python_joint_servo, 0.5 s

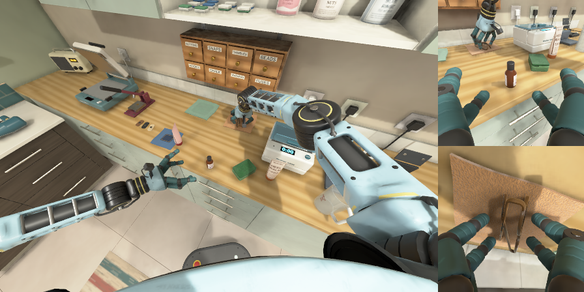R joints 86 14 -118 36 -85 48 128, 724 -234 32, 42 -7 -91, 18 98 0, 53, tips 19 -35 131, 19 34 131, -19 30 131, -19 -30 131. L joints 56 67 -99 116 -145 -20 -71, 431 65 93, 40 -90 -17, -91 -41 0, 112, tips 19 71 129, 19 -71 129, -19 -39 131, -19 39 131. Torso joints 698. Camera 140 -22 574, 61 -9 -79, -16 -99 -1
right.servo_j([1.493, 0.250, -2.055, 0.630, -1.486, 0.844, 2.231])
right.gripper.move(0.053)
right.move_thumb(0.019, -0.035, 0.131)
right.move_index(0.019, 0.034, 0.131)
right.move_middle(-0.019, 0.030, 0.131)
right.move_ring(-0.019, -0.030, 0.131)
left.servo_j([0.971, 1.177, -1.720, 2.027, -2.527, -0.357, -1.240])
left.gripper.move(0.112)
left.move_thumb(0.019, 0.071, 0.129)
left.move_index(0.019, -0.071, 0.129)
left.move_middle(-0.019, -0.039, 0.131)
left.move_ring(-0.019, 0.039, 0.131)
torso.move(0.698)

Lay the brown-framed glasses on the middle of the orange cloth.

right.servo_j([1.517, 0.270, -2.063, 0.679, -1.495, 0.850, 2.258])
right.gripper.move(0.063)
right.move_thumb(0.019, -0.040, 0.131)
right.move_index(0.019, 0.040, 0.131)
right.move_middle(-0.019, 0.040, 0.131)
right.move_ring(-0.019, -0.040, 0.131)
